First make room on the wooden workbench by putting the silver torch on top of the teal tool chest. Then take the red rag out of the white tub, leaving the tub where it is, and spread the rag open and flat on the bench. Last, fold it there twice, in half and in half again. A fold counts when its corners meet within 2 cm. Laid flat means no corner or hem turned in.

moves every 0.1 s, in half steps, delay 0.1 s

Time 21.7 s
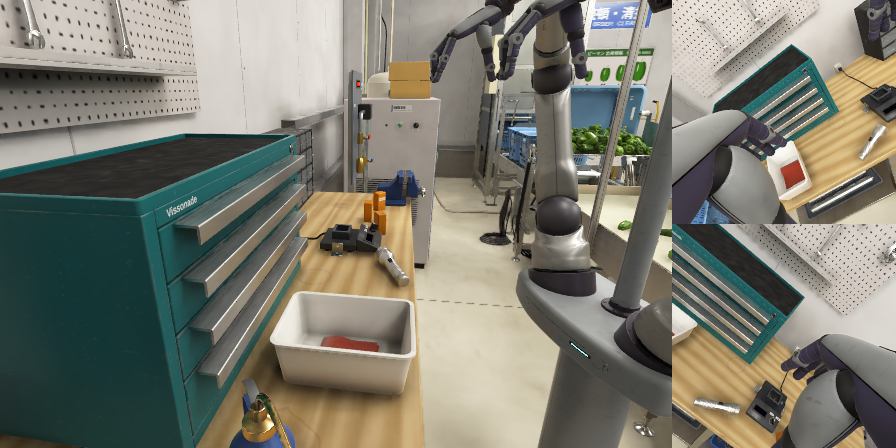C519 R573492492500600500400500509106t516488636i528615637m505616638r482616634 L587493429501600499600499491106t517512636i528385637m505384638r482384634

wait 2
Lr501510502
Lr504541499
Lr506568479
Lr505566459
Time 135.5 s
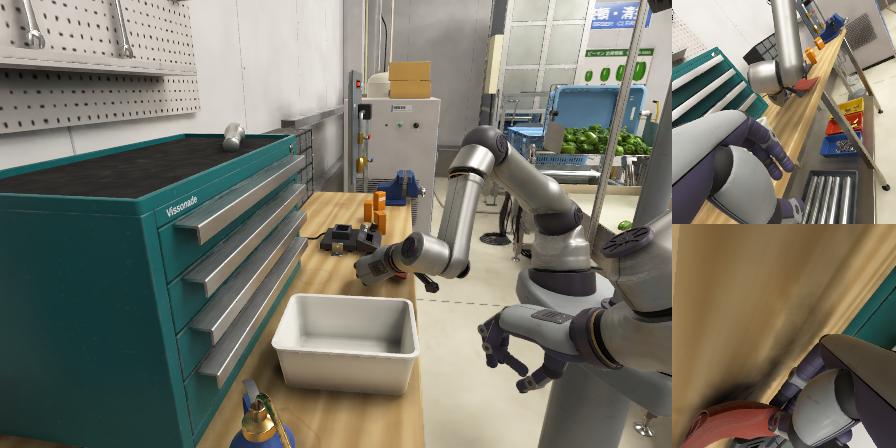C519 R522606477511522597413549498000t515538637i523555638m505554638r489528570 L564595369487596524547528416030t517472637i525426638m506425638r489469588

R459504506
R459504506
R464502505498500499500
R479502501
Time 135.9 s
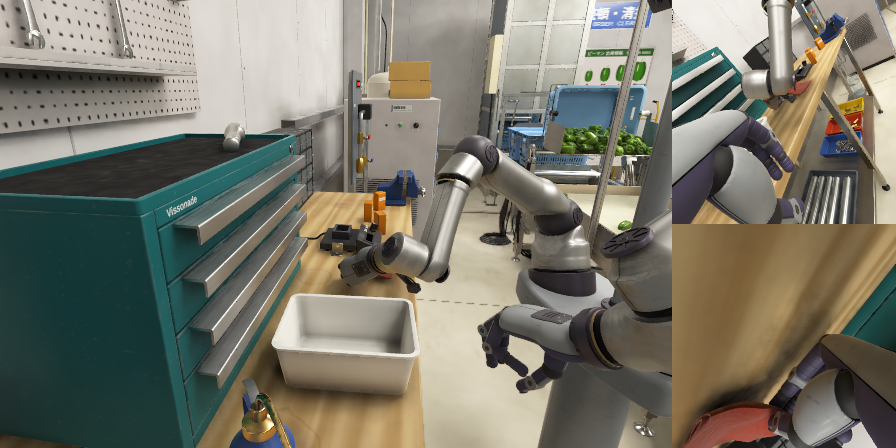C519 R513606478511522597413550498000t515538637i523555638m505554638r489528570 L564595369487596524547528416030t517472637i525426638m506425638r489469588

R493502502
R499500502502498501500
R500498500
hold
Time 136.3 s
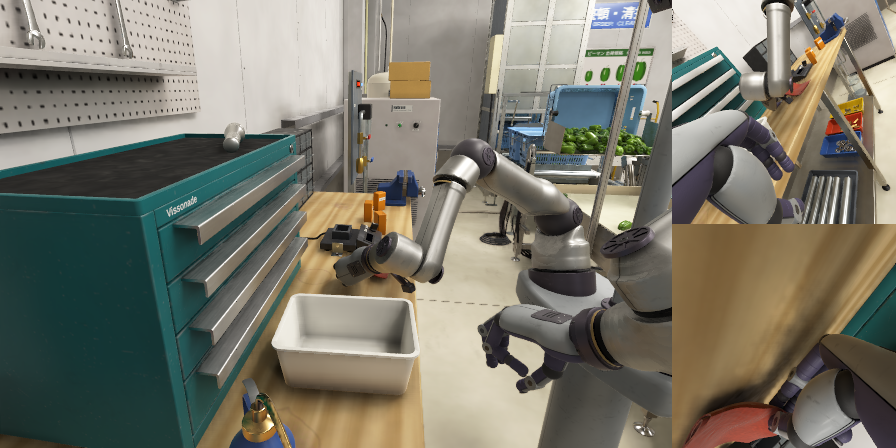C519 R512607479510522597413550498000t515538637i523555638m505554638r489528570 L564595369487596524547528416030t517472637i525426638m505425638r489469588

hold
hold
R497500490493504499500
R492500481488506499500
R490500477486508499500
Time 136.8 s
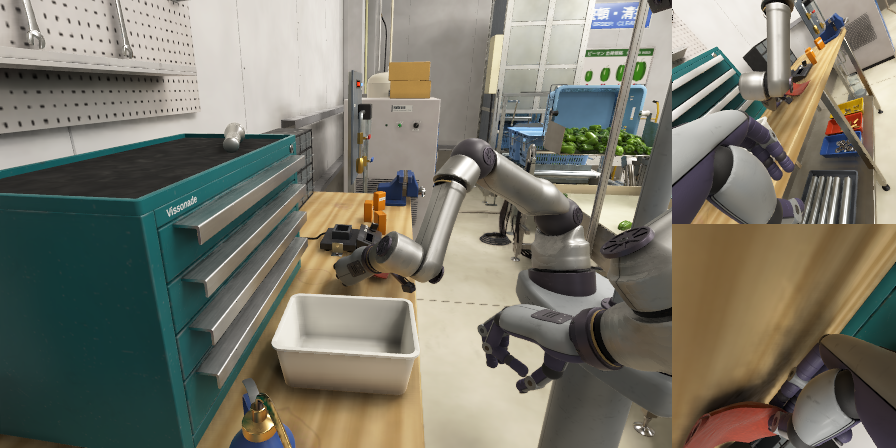C519 R512607477512525596413550498000t515538637i523555638m506554638r489528570 L564595369487596524547528416030t517472637i525426638m505425638r489469588

R490500477486510499500
R492500478487508500500
R494500482489506501500
R496498489
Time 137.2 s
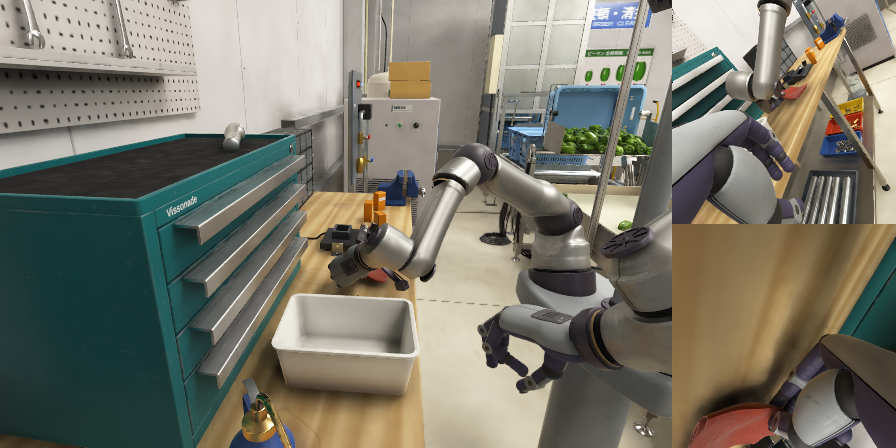C519 R510607473517533593414550498000t515538637i523555638m505554638r489528570 L564595369487596524547528416030t517472637i525426638m506425638r489469588

R498500496497500500500
R500500500
hold
Rt504528489
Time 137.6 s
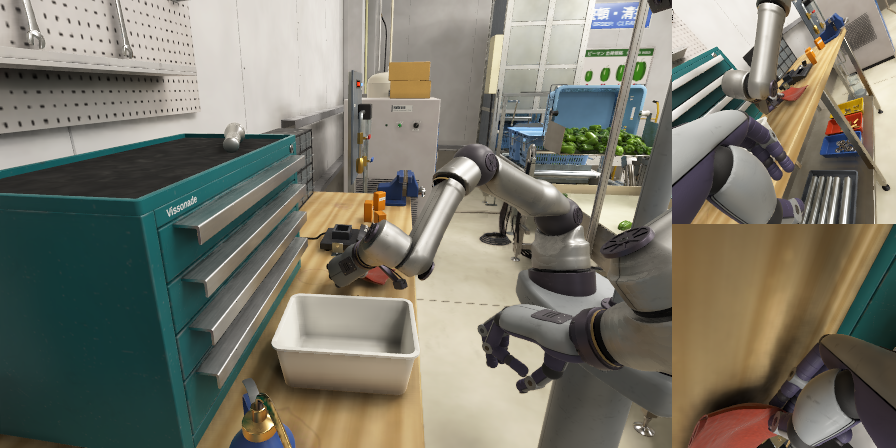C519 R510607471518537591413550497000t515538637i523555638m506554638r489528570 L564595369487596524547528416030t517472637i525426638m505425638r489469588

R500496500t503522492i499490496m500493495r500500504
R500494500t502512497i500499498m500501498r500501510
Rt501500500i501510500m500512500r500501510
Rt501492500i501516500m500518500r500502510
Rt501489500i502517499m500517500r500502509
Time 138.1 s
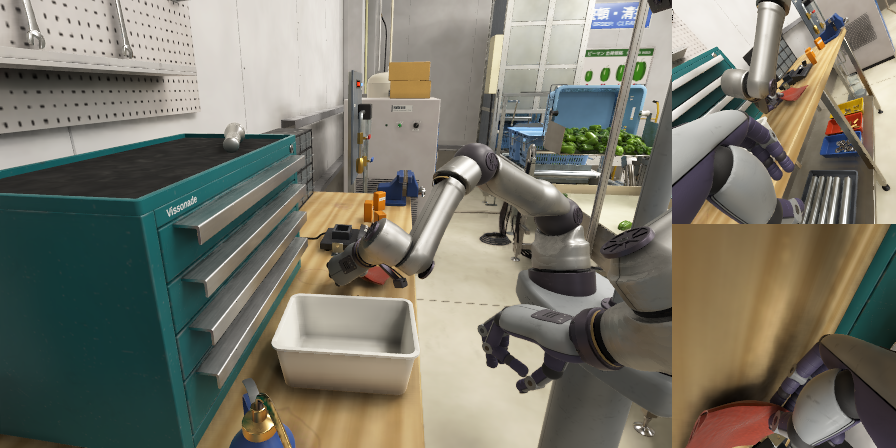C519 R510606471518537591413550497007t516539637i523563638m506563637r489529580 L564595369487596524547528416030t517472637i525426638m505425638r489469588

Rt501492500i501508499m500508500
Rt500498500i500501499m500501500
R498498499i500498500m500498500
R487488487m500498500
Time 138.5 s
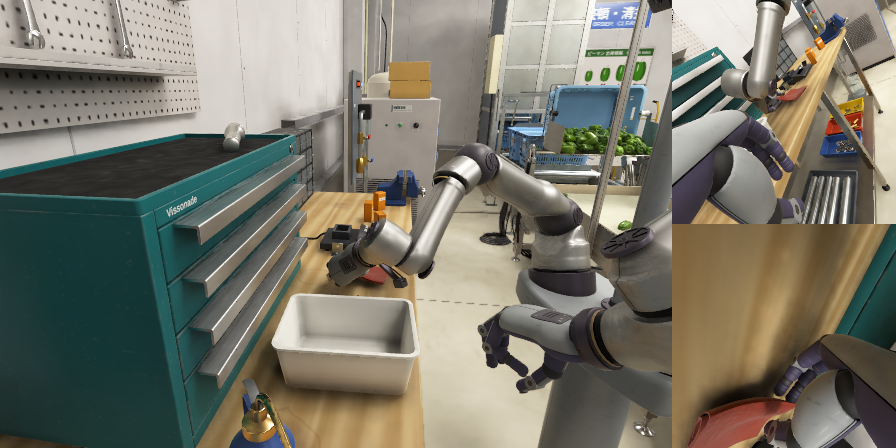C519 R510606471518537591413550497027t517530637i524574637m505574638r489530588 L564595369487596524547528416030t517472637i525426638m505425638r489469588

R474476478
R474466475494502501500i500499500
R481458482488504503500
R494450495479506507500
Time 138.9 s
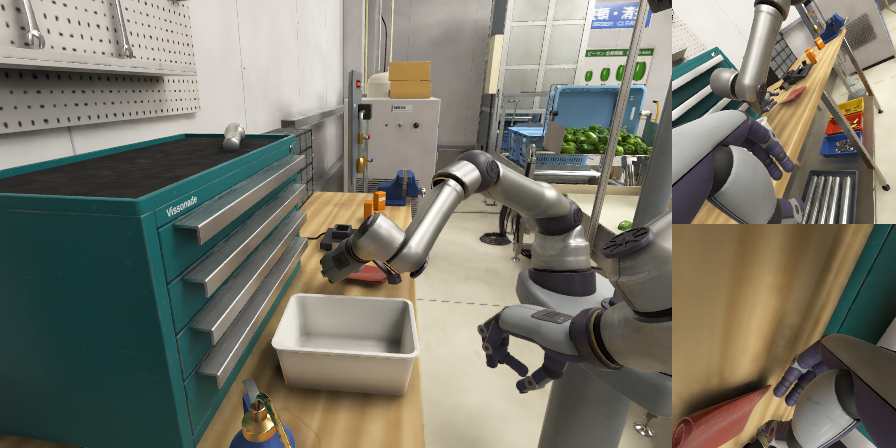C519 R506602467519538590413549497026t516531637i524573638m505572638r489531588 L564595369487596524547528416030t517472637i525426638m505425638r489469588

R507444508473506509500
R516442515465506509500
R521448522464504505500t500498500i500503500m500502500
R525456530464500497500
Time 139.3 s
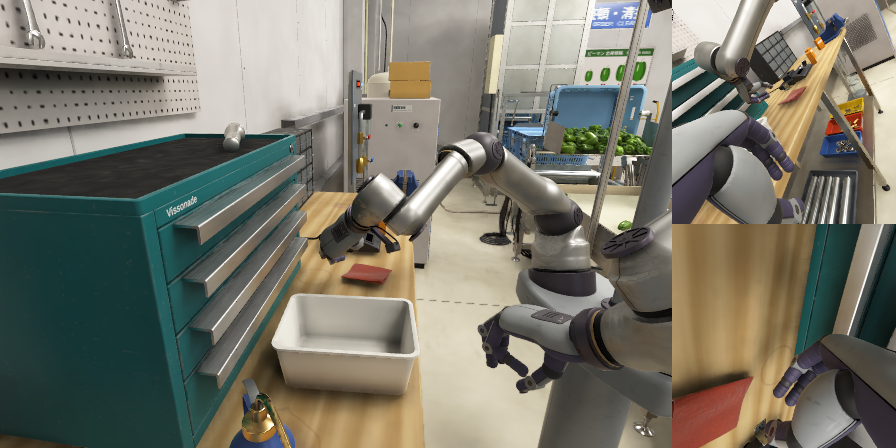C519 R507589468520559578410543491025t516531637i524572638m506572638r489531588 L564595369487596524547528416030t517472637i525426638m505425638r489469588

R530468533466494491500t500498500m500502500
R533480536468490485500
R532490537471486482500
R530498536471482485500
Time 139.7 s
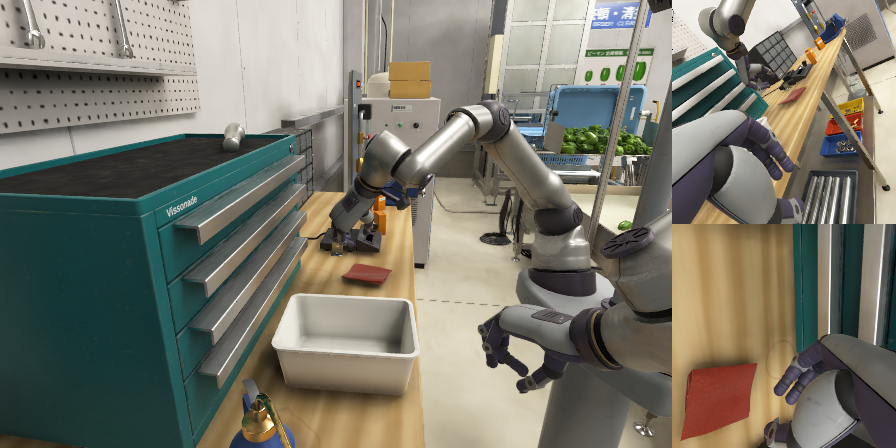C519 R513584474521574564414545477030t516528637i525575638m506575638r489531588 L564595369487596524547528416030t517472637i525426638m506425638r489469588

R530502536470482489500
R527504531471480495500
R526506528470480499500
R525506527469482504500
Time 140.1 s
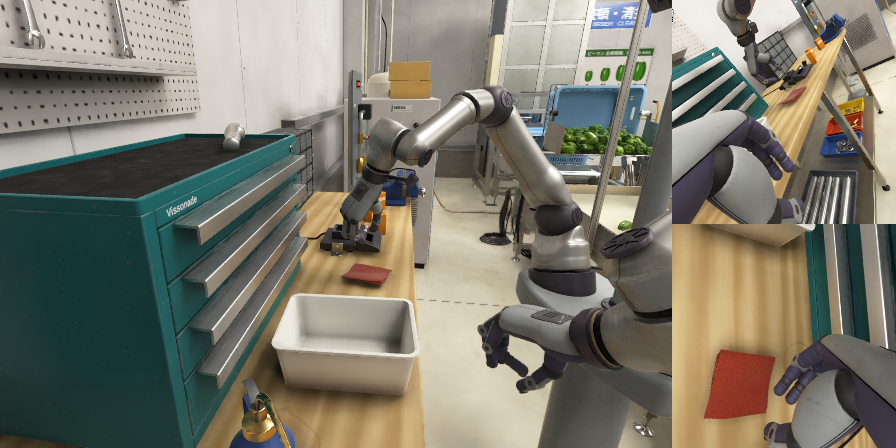C519 R519585481519584550422544455030t516528637i525575638m506575638r489531588 L564595369487596524547528416030t517472637i525426638m506425638r489469588

R520508526469482507500
R520508523470482509500
R518510522469482511500
R518510522469484511500
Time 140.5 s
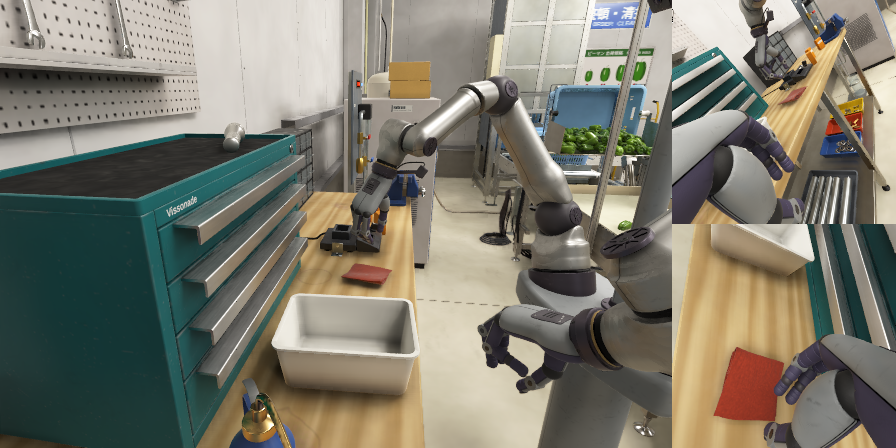C519 R524587486508595529430526434030t516528637i525575638m505575638r489531588 L564595369487596524547528416030t517472637i525426638m505425638r489469588

R518512522469484511500
R517512521469484514500
R517512521471484515500
R517512521469484514500
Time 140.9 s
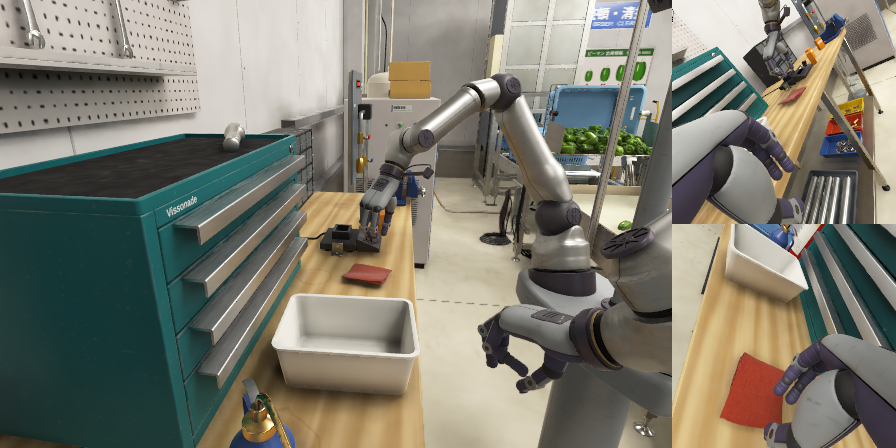C519 R527589489497600508436505423030t516528637i525575638m505575638r489531588 L564595369487596524547528416030t517472637i525426638m505425638r489469588

R516512518470484512500
R515512517469484514500
R515512517469482514500
R514514518469482514500
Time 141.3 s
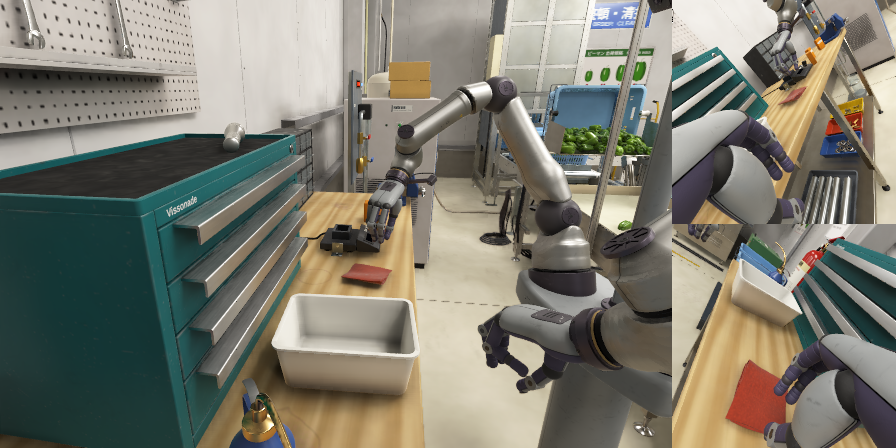C519 R530592492487598485446480418030t516528637i525575638m506575638r489531588 L564595369487596524547528416030t517472637i525426638m506425638r489469588

R513514515472484513500
R510510513477488510500
R507506508484492508500
R502504504492496504500
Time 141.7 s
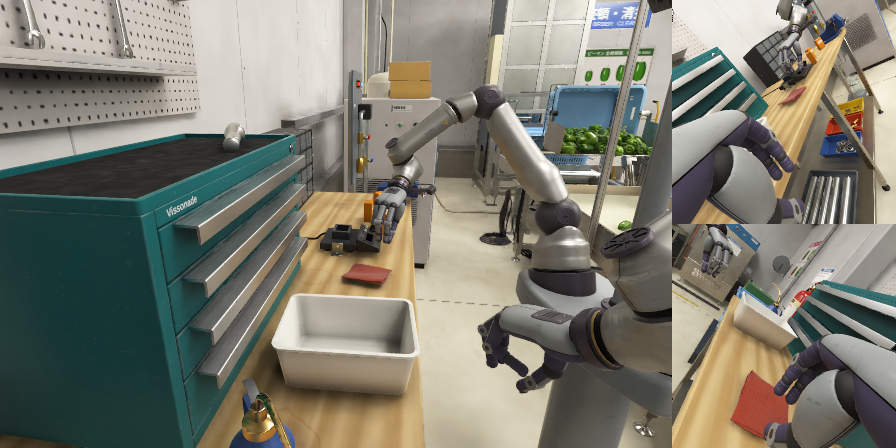C519 R532594495480590462459457420030t516528637i525575638m506575638r489531588 L564595369487596524547528416030t517472637i525426638m506425638r489469588

R502502501497498500500
hold
hold
hold
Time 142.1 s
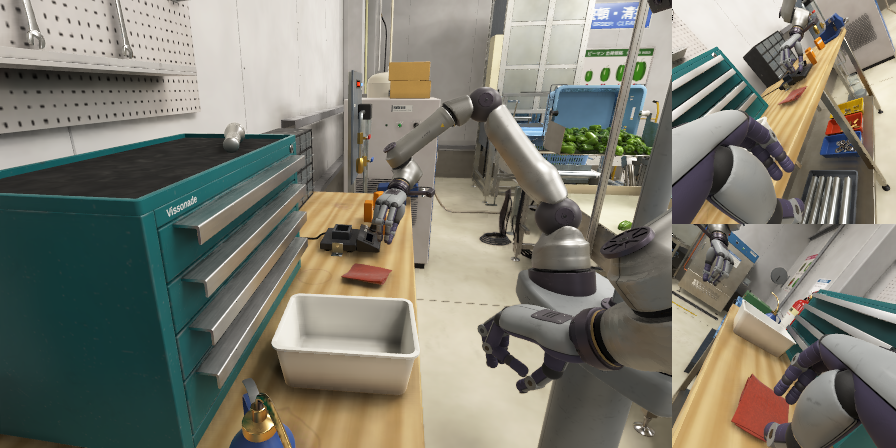C519 R533594496479589460460455420030t516528637i525575638m506575638r489531588 L564595369487596524547528416030t517472637i525426638m506425638r489469588

hold
hold
hold
hold
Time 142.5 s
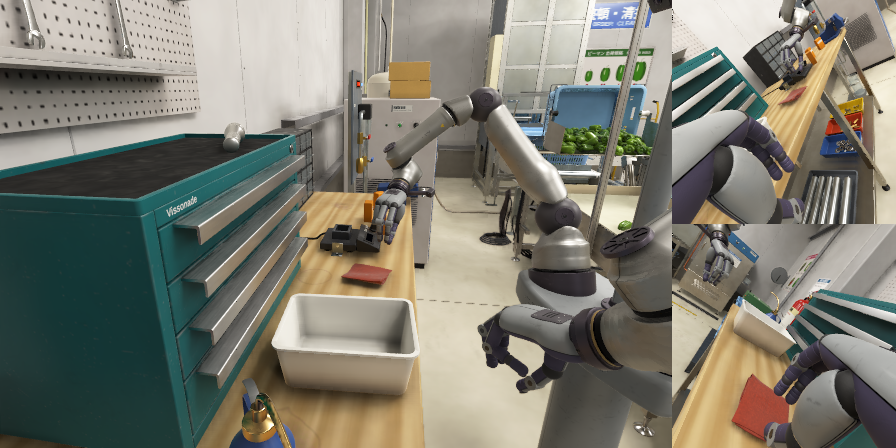C519 R533594496480589460460455420030t516528637i525575638m506575638r489531588 L564595369487596524547528416030t517472637i525426638m506425638r489469588

hold
hold
hold
hold
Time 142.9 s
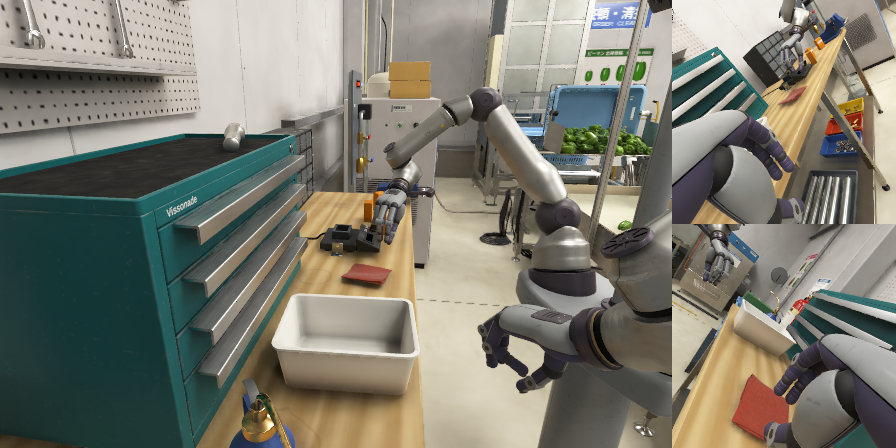C519 R533594496480589460460455420030t516528637i525575638m505575638r489531588 L564595369487596524547528416030t517472637i525426638m505425638r489469588

done
